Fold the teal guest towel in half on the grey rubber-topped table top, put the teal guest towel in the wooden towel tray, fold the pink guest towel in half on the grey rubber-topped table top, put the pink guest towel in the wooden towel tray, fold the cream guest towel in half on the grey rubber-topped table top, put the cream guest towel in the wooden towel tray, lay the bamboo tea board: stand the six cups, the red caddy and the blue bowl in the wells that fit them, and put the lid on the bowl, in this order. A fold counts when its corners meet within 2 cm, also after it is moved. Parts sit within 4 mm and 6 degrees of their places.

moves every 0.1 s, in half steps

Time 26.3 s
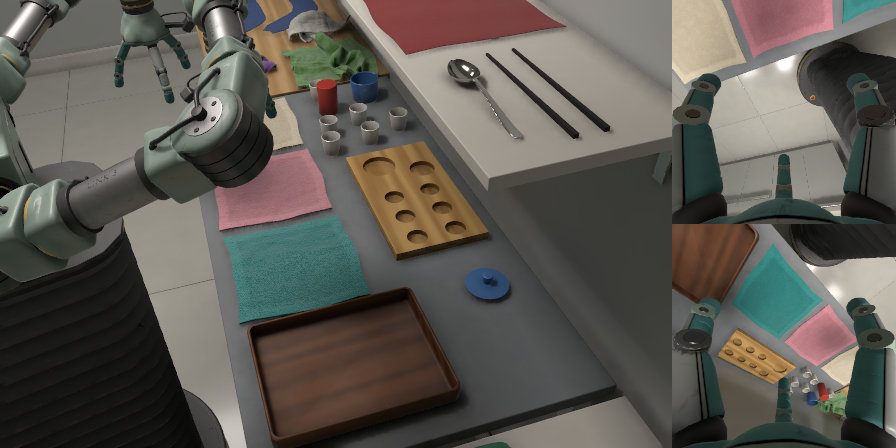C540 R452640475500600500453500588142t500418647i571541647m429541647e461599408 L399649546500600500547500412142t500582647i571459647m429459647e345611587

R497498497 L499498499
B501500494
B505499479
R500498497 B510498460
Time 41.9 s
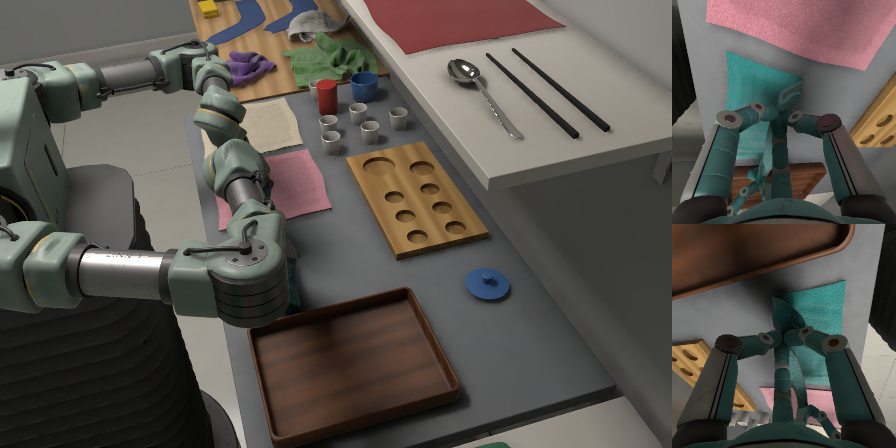C540 R461702459519598505414514550001t500489643i510504642m496499641e465637388 L450702500519598506546486588000t500504644i512493643m503495638e414650562

R460518488510536494500 L461518489495464491500e497502503
R461522489509532495500 L464522489495468491500e499498501
R462526491509528495500 L465526491496474493500e498498504
R466528492507522496500 L468528491496478493500e500498500
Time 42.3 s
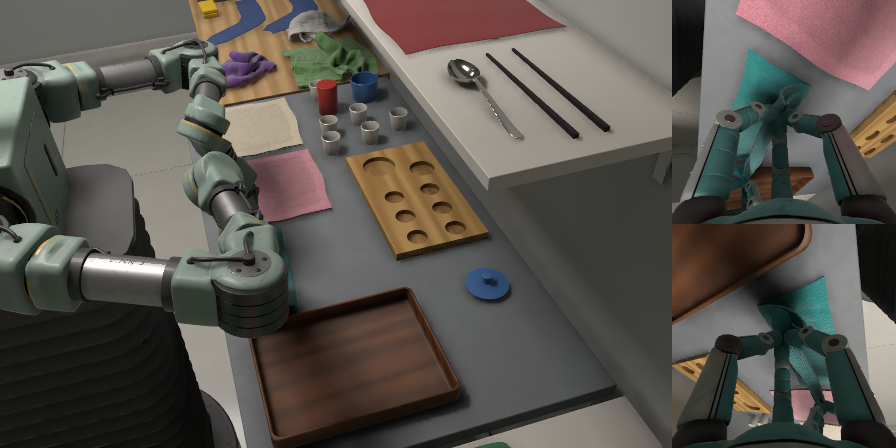C540 R455705457523597507425513565001t500489643i510503642m496499641e464642387 L444705498523597507530486594000t500504644i512493643m503495638e414650562

R469530492504518496500 L471528491498482494500e500502503
R475528493503512497500 L474528491e500508500
R478528493 L478526493499492499500e500510497
R482524495 L482526495499496499500
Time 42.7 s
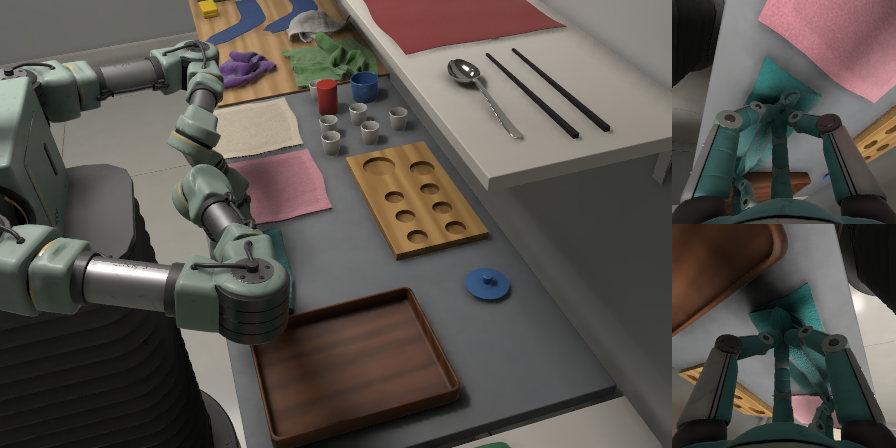C540 R452710456525597507429513570001t500489643i510503642m496499641e464646388 L441710497525597507523487596000t500504644i512493643m503495638e414650562

R485522495 L486522496
R489516496 L490518498
R492512497 L492512499
R493510498 L494510500e500500500
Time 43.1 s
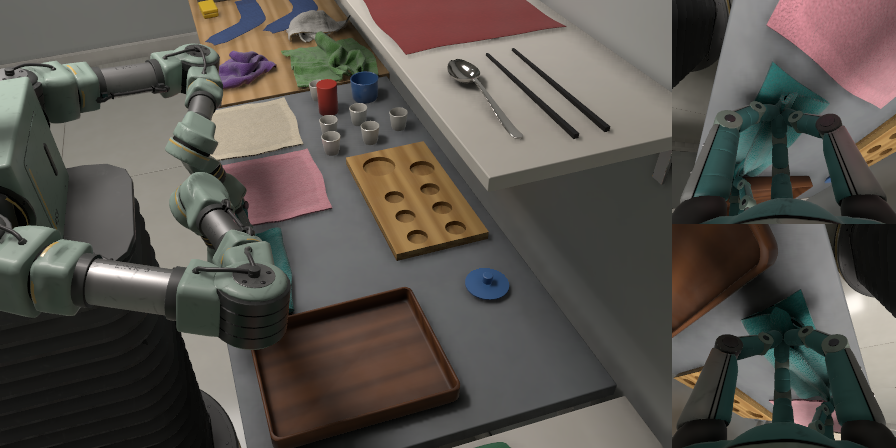C540 R450713456525597507430513570001t500489643i510503642m496499641e464649389 L439713497525597507522487597000t500504644i512493643m503495638e414652562

hold
hold
hold
hold
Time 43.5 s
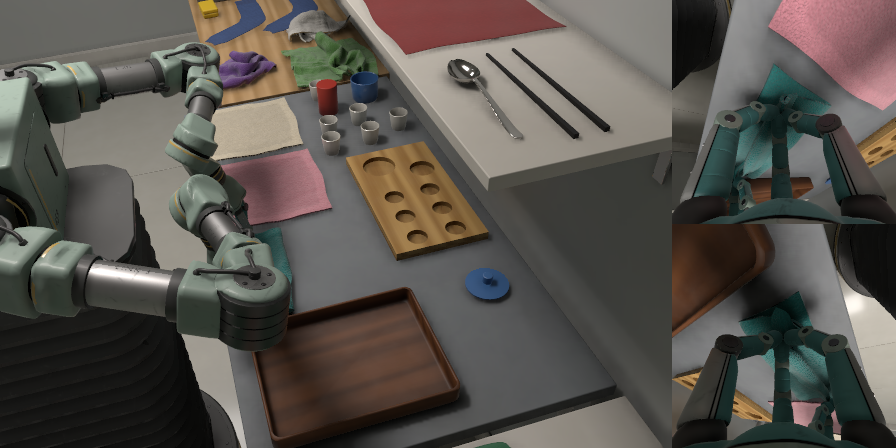C540 R450714456525597507429513570001t500489643i510503642m496499641e464650389 L439714497525597507522487597000t500504644i512493643m503495638e414652562

R497498500500504500500 L497498500500496500500
R499498499501506501500 L494498500499492501500
R499500499501512504500 L494500500496486504500
R497502497501518507500 L493502501494478505500
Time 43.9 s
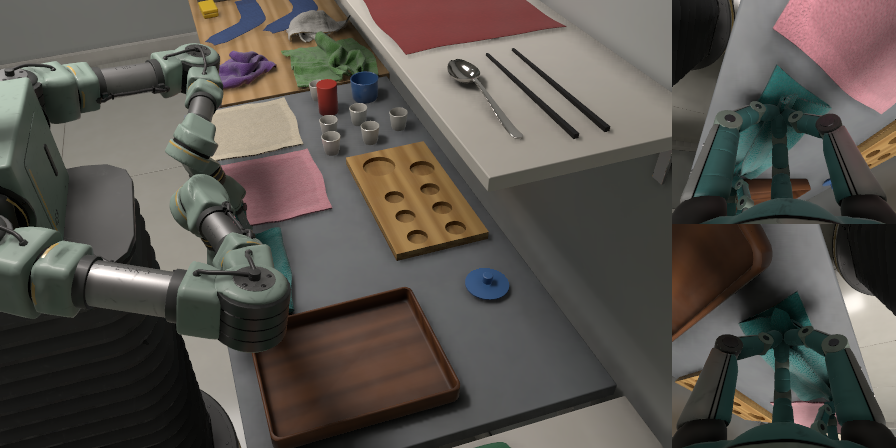C540 R450714456524597506432512572001t500489643i510503642m496499641e464650388 L439714497523597507518489598000t500504644i512493643m503495638e414652562

R497502497501522510500 L494502502493472507500
R496504496501524510500 L493504504493470507500
R496504496502526511500 L491504502491468508500
R495504497502526511500 L490504504491468508500
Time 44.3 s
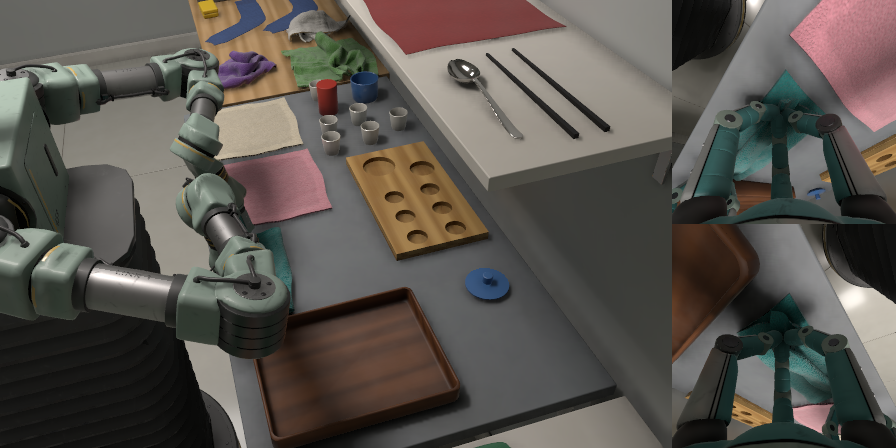C540 R449715455519598504441508581001t500489643i510503642m496499641e463652388 L438715498518598506503493600000t500504644i513493643m504495638e413655562

R496504496502526511500 L491502502491468508500
R496504496501526510500 L491504502491468508500
R496504496501524510500 L491504502491468508500
R495502497501522510500 L491504502493470507500
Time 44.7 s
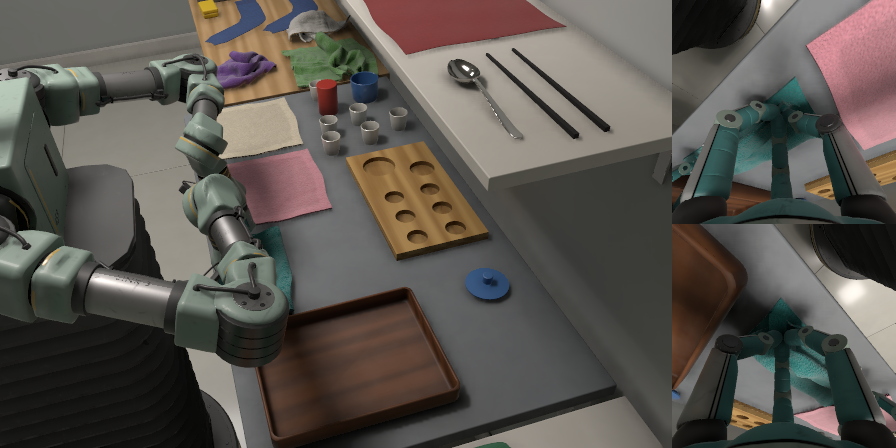C540 R449716455514599503452504588001t500489643i510503642m496499641e462655387 L436716498513599504485498599000t500504644i513493643m504495638e411658563

R496502498502518509500 L493502504494476505500
R497502497501514507500 L494500502496482504500
hold
hold
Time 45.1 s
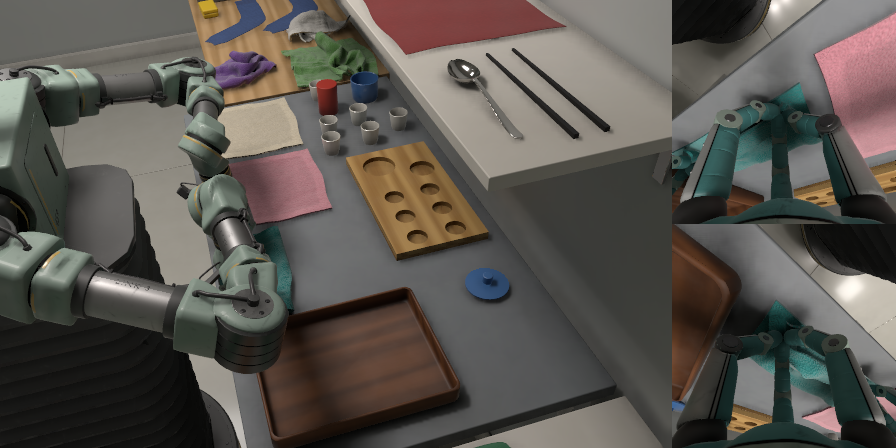C540 R449716454510599503459501591001t500489643i510503642m496499641e462657386 L436716498510599503476500597000t500503644i513494643m504495637e410660563

R496498498500502500500 Lt500474480
hold
hold
Li467518473
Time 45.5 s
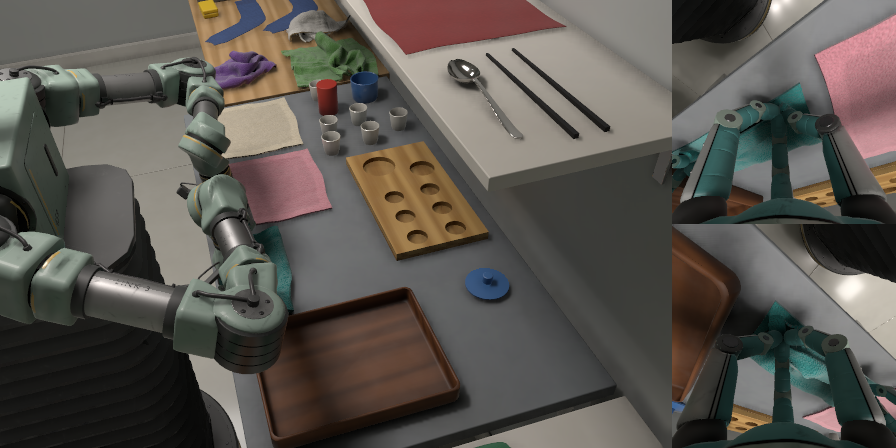C540 R448716454510599503459501591001t500489643i510503642m496499641e462657386 L436716498510599503476500597000t500503644i513494643m504495637e410661564

hold
Rt500521486i471486477m524489478
Rt500508494i485494490m510497492
Rt500491502i505505502m489509504
